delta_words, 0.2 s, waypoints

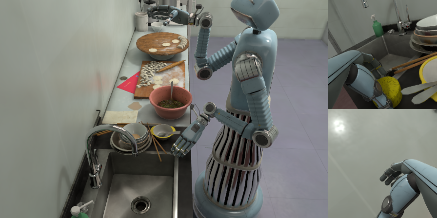R -31 481 1402, -79 19 -59, -62 -19 76, 108, tips 16 23 126, 25 155 127, 7 155 127, -11 156 122, -28 156 103. L 83 1023 1037, -31 94 15, 55 5 83, 91, tips 16 -36 127, 25 -143 128, 6 -143 127, -11 -144 122, -28 -146 106. Camera 1841, 0 60 80, 100 0 0

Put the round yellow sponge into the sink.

R up 1 L left 2 down 7 away 1 tipaway 0t500501500i500500499m500499500r500500500l500500500
